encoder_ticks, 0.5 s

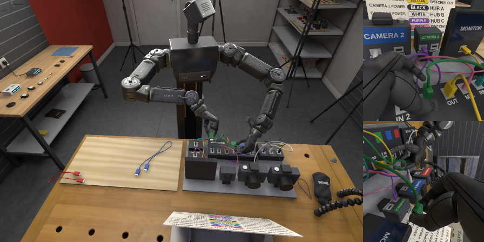R joints 88 32 -96 112 42 -47 2, 543 19 220, 66 -8 -75, 11 99 0, 8, tips 17 23 105, 14 50 105, 5 38 52, -8 36 47, -18 35 43. L joints 59 56 -83 90 115 -24 8, 542 161 82, -17 -69 -70, -98 21 4, 23, tips 12 -15 104, 12 -64 105, 5 -37 62, -9 -34 55, -18 -33 50. Torso joints 845. Base. Camera 1188 -180 925, -73 6 -68, 11 99 -4
3050,2410,957,3326,2528,1514,2075,8,17,23,105,14,50,105,5,38,52,-8,36,47,-18,35,43,2715,2683,1101,3071,3358,1771,2144,23,12,-15,104,12,-64,105,5,-37,62,-9,-34,55,-18,-33,50,845,0,0,2048

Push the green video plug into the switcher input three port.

3052,2410,957,3325,2532,1513,2074,0,18,43,98,18,29,96,5,38,52,-9,35,47,-18,35,43,2825,2704,989,3133,3212,1817,2301,23,12,-14,104,12,-64,105,5,-37,62,-9,-33,54,-17,-33,50,844,0,0,2048
